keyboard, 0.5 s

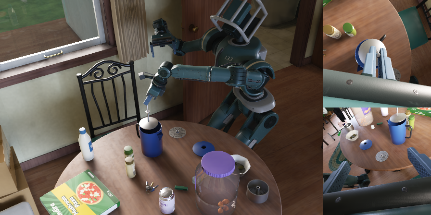R -36 970 1804, 11 42 -90, -99 6 -9, 110. L -120 1004 1398, -48 87 11, 21 -1 98, 7. Base. Camera 1317, -3 60 80, 100 5 0

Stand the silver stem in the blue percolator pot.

L> d6 f58 s6 x6
